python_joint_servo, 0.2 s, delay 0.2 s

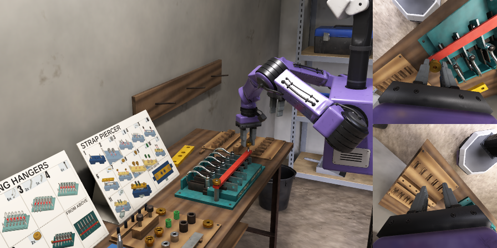R joints 159 100 36 131 -41 -135 36, 366 -378 175, 5 -4 -100, -76 65 -6, 38. L joints 123 -17 53 76 -20 -72 36, 439 -132 108, 0 0 -100, 78 63 0, 29. Torso joints 719. Base. Camera 90 1511 759, 34 -89 -32, -94 -35 -2
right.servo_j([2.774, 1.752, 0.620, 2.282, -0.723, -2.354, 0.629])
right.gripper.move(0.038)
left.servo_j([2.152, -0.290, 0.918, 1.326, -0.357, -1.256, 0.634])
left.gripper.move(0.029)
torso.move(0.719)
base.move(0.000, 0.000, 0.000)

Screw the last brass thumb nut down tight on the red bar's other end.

right.servo_j([2.774, 1.754, 0.620, 2.282, -0.724, -2.354, 0.629])
left.servo_j([2.137, -0.287, 0.932, 1.323, -0.382, -1.261, 0.648])
left.gripper.move(0.019)
